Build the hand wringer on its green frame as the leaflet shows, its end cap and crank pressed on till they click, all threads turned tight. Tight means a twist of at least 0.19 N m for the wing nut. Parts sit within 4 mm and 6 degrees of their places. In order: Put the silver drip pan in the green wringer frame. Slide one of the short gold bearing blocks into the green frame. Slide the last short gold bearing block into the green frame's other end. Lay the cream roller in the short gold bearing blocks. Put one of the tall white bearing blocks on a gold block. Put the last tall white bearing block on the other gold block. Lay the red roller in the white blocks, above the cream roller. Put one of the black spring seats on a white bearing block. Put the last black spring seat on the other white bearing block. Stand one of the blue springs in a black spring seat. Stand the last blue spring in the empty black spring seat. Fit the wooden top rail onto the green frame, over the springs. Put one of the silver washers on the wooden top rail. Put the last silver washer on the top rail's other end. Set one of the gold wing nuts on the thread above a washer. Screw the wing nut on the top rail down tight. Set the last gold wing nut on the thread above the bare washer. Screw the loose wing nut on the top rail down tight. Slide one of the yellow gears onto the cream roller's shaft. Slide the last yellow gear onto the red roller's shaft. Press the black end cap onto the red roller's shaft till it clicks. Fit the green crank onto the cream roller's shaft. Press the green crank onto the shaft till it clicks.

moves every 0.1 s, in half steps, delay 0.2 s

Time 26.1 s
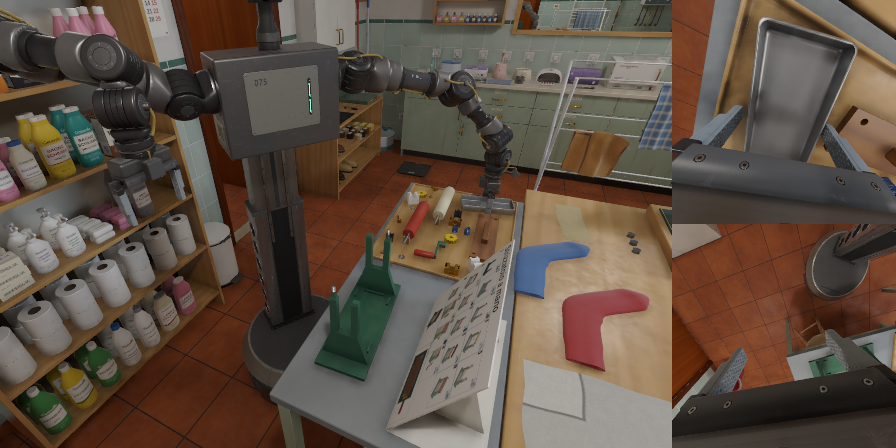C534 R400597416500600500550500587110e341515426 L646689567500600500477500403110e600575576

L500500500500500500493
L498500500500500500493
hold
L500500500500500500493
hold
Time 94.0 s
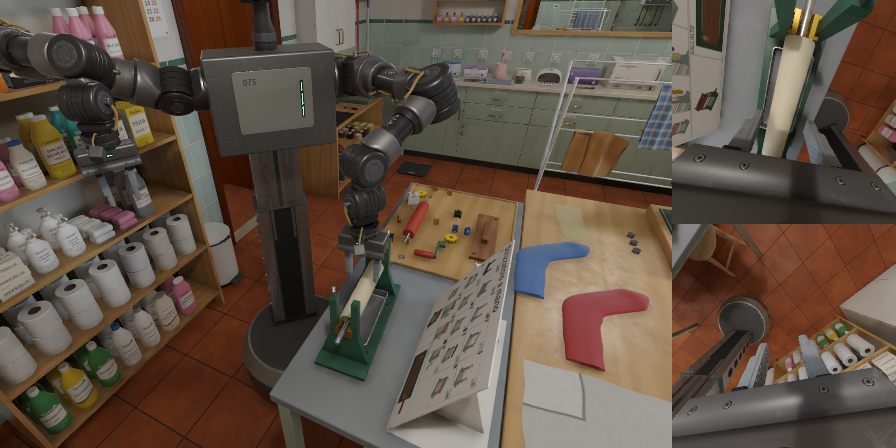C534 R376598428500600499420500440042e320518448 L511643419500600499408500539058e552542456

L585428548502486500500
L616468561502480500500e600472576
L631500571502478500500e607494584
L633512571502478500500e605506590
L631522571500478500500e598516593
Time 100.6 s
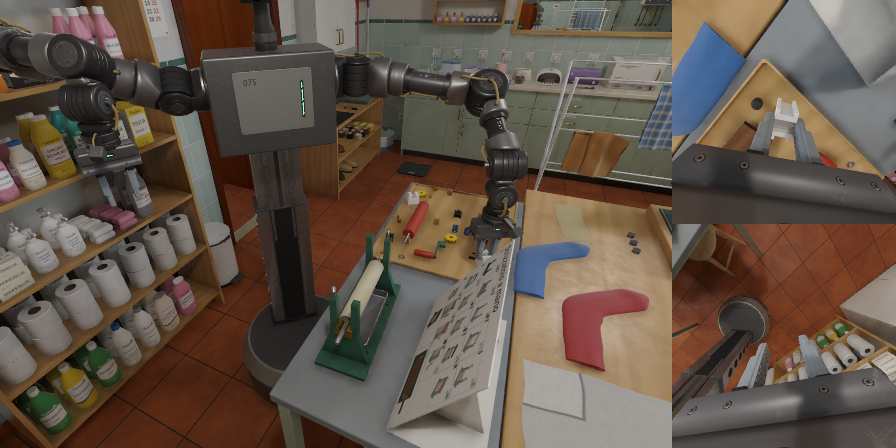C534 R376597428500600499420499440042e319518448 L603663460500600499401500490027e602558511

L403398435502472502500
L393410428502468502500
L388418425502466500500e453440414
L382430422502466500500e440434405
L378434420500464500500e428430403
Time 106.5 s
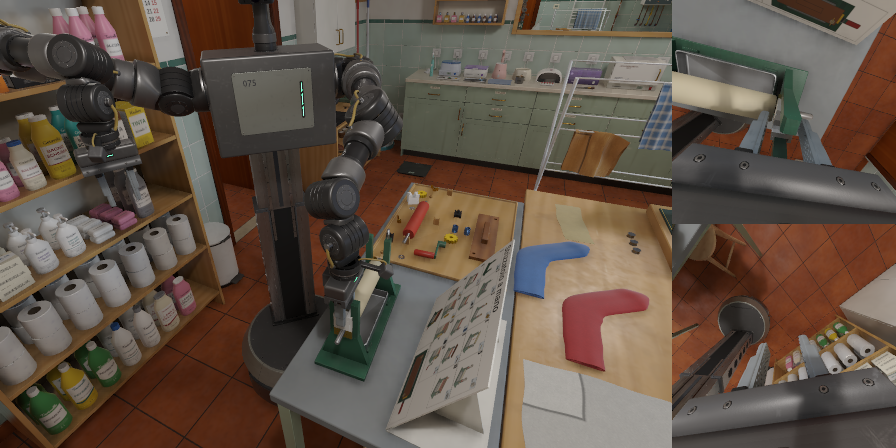C534 R376598428500600499420499440042e319518448 L500654391500600499462499407042e518560447

L500442500
L500420500
L500404500500500500503
L500396502
L500406502e501428508
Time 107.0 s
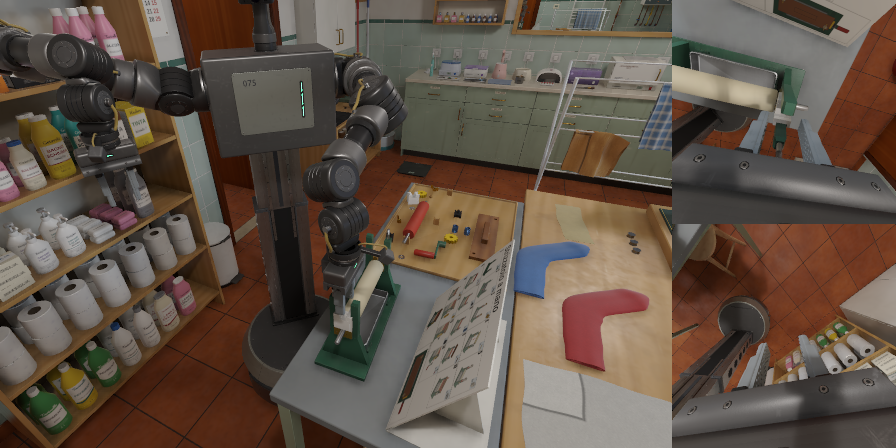C534 R376598428500600499420500440042e319518448 L500640391500600499462499407042e521549447

L500426502e495448506
L500456502e494468503
L500480502502500500500
hold
hold
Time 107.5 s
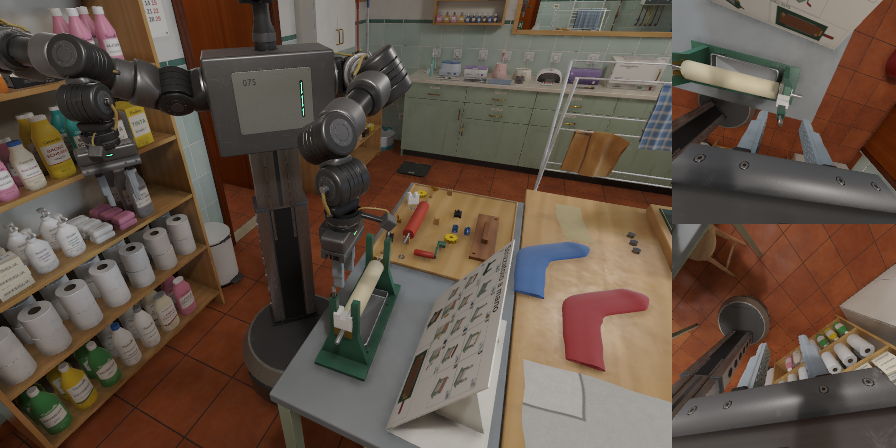C534 R376598428500600499420499440042e319518448 L500624391500600499462499407045e521538448

hold
B500500501
L500500500 B500500508
B500500521
L504502500 B500500537
R506498499 B500500551
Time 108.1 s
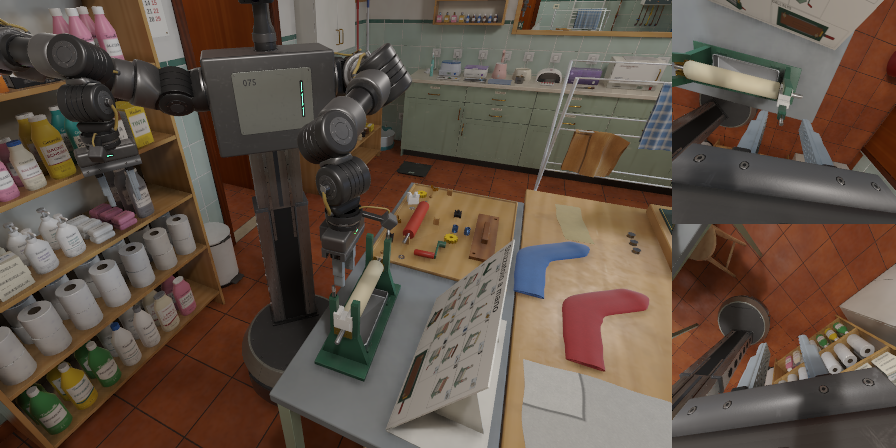C534 R377598427500600499421500439042e322518445 L501624392500600500463500407045e523538450

R508498499 L510502501 B500500562
R508498501 B500500571
B500500574
L500498502 B500500577
B500500575
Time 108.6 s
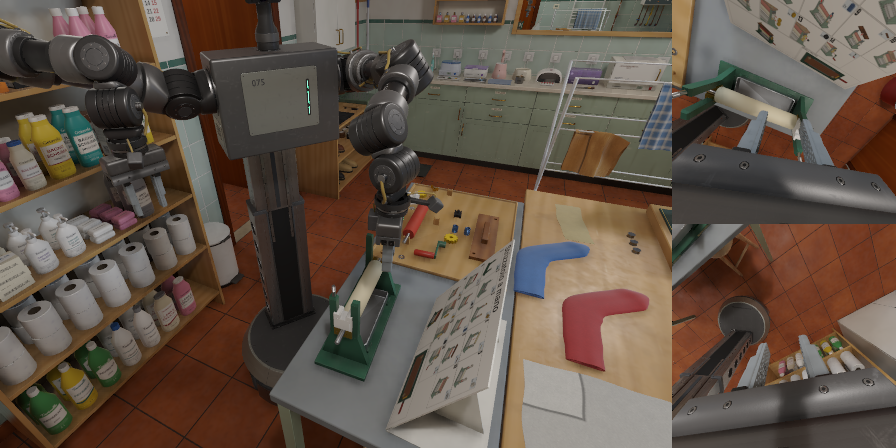C534 R402598416500600499435500424042e346518421 L531624407500600500483500401045e541538470

R500500500 B500500570
B500500561
R500500500 B500500548
L496498500 B500500536
R494500501 B500500519
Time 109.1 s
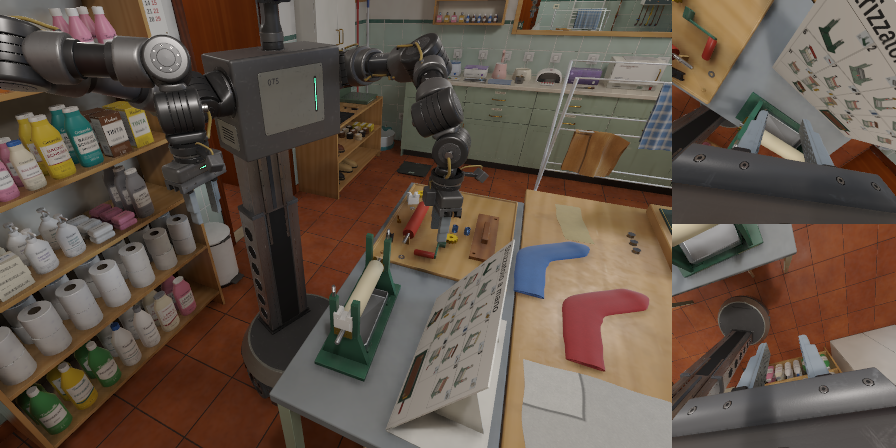C534 R434598409500600499455499411042e376518401 L561624432500600500508500400045e555538494

L492498497
R492500499
L496500498
hold
hold
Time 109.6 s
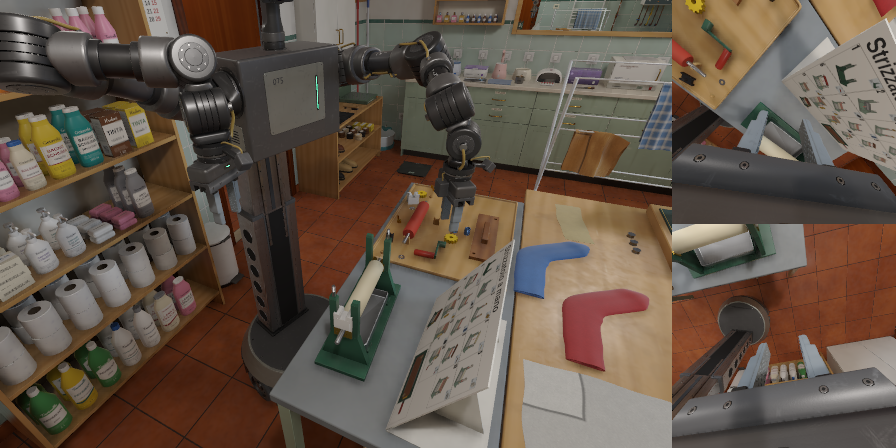C534 R439598409500600499460499408042e380518399 L565624438500600500513500401045e556538498

hold
L502508532
L503518565
L507528603
L508534626
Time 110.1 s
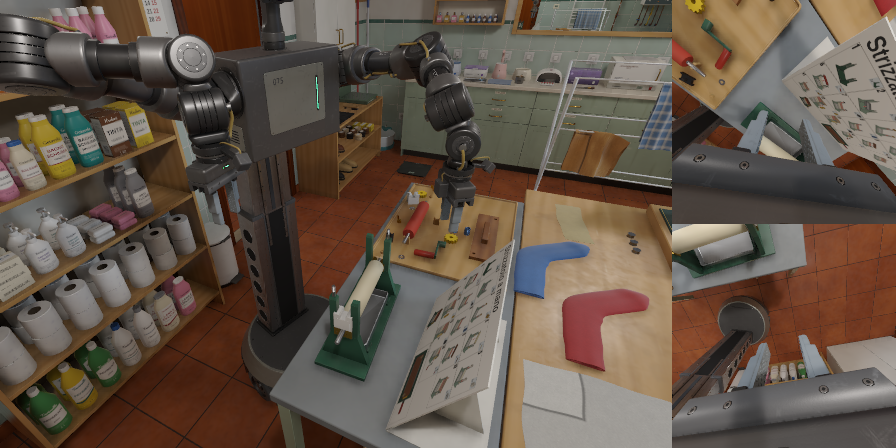C534 R439598408500600499460500408042e380518399 L565625441500600500512500401045e561538502

L509538640500502502500
L508540644e582506610
L508542646e572510611
L508540642
L516544641502502500500
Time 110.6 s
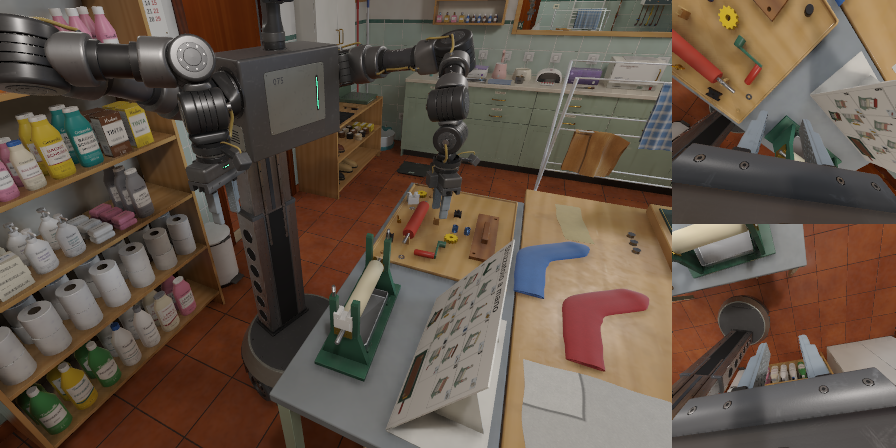C534 R440597409500600499460499408042e380518399 L567634472500600499512499401045e583539528

L531548640
L549550634
L562550628e534528627
L564546626500502500500e524522627
L556546629e515528633
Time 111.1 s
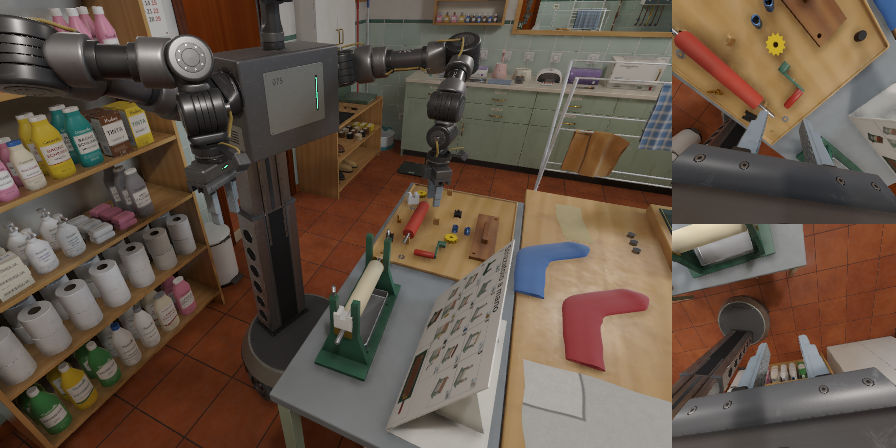C534 R439598409500600499460500408042e380518399 L574645505500600500511500401045e595546557

L539542635e506544644
L522542641
L506538644500502500500
L492540644e469538648
L478540644e458538646
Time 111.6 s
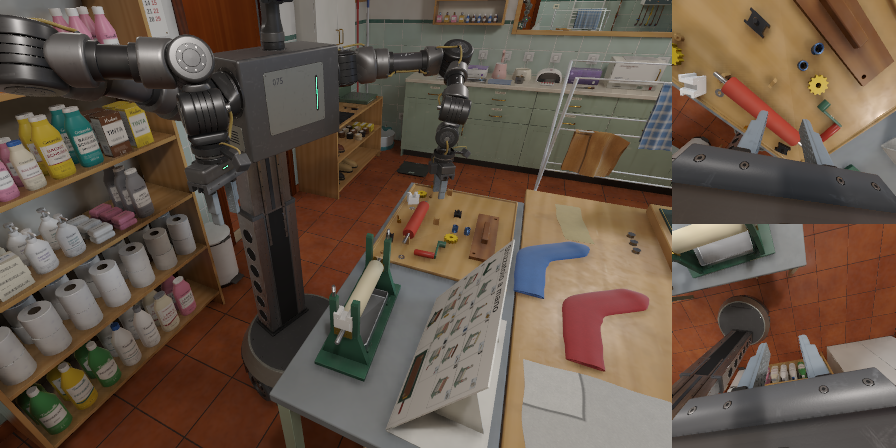C534 R439598409500600499460500408042e380518399 L585655536500600500510500400045e595554591

L468540641
L457542630
L453542612
L456540586
L469532557
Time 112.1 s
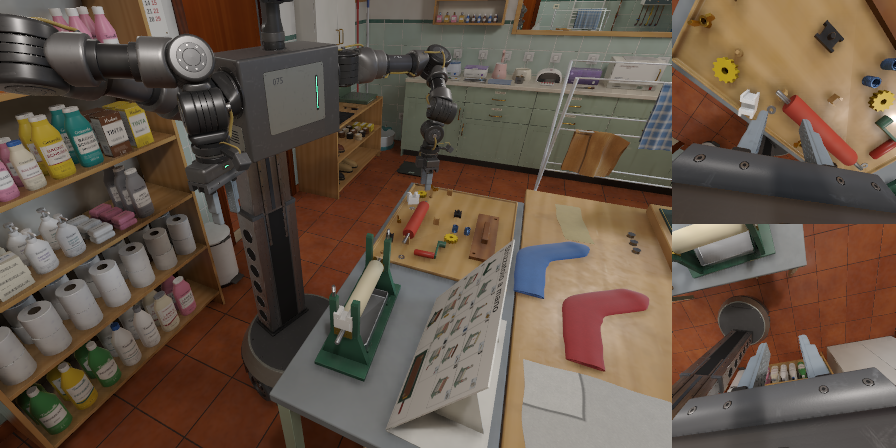C534 R439597409500600499460500408042e380518399 L578666569500600499509499400045e583561622

L483520528
L495508509
hold
L500500500
hold
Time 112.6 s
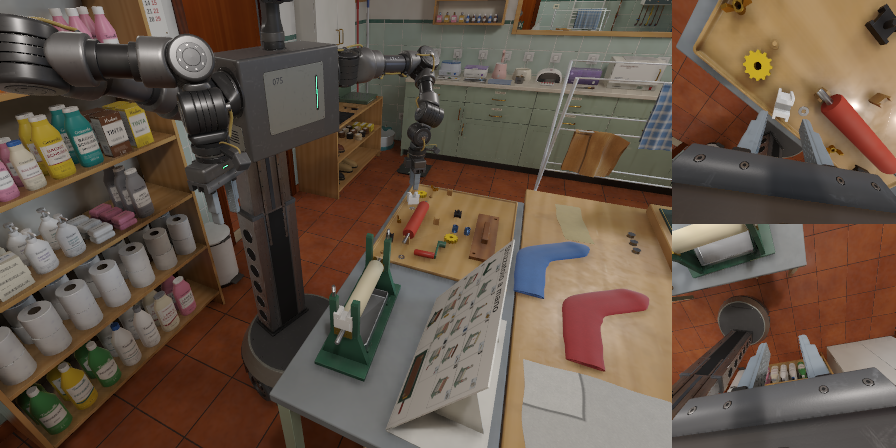C534 R439598409500600499460499408042e380518399 L573671580500600500509500400045e580563628

hold
hold
hold
L498500498
hold
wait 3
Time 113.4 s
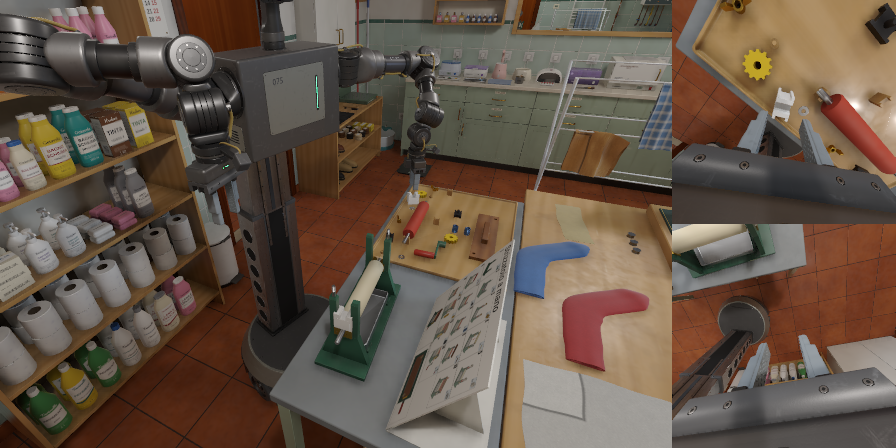C534 R439598409500600499460499408042e380518399 L573671579500600500509500400045e580563628

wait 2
L504522504500504500500
L505542507500508500500e506518487
L505552507e504530486
L504546502500504500500e506526487
L502536500
L500526500
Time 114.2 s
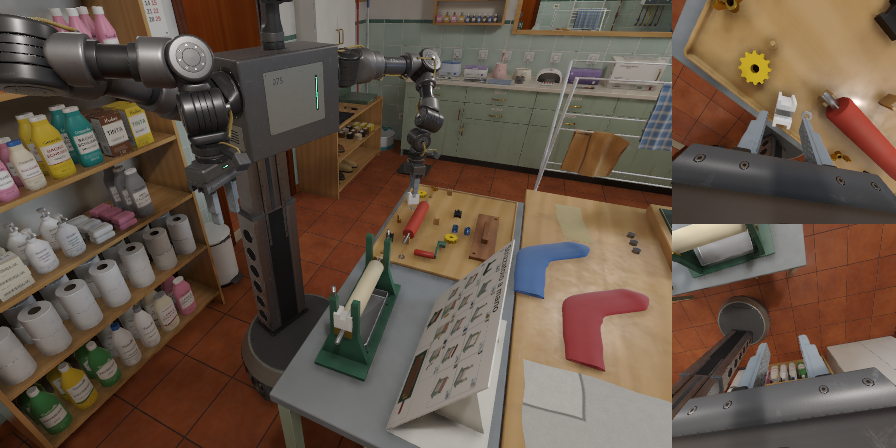C534 R439598409500600499460499408042e380518399 L573679580500600500505500400045e581567625

L498514500
L500506500
hold
L500500500500500500460
L500500500500500500460
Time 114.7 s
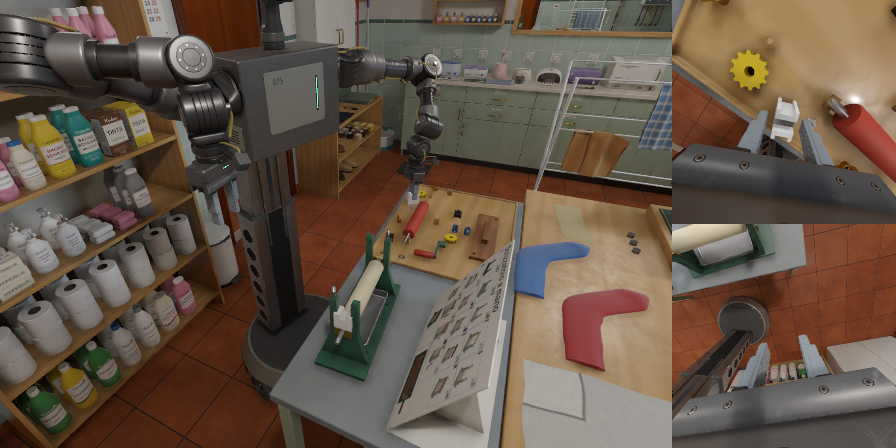C534 R439598409500600499460499408042e380518399 L574683580500600500505500400045e582569623

L500500500500500500460
L500500500500500500460
L498498500500500500472
hold
hold
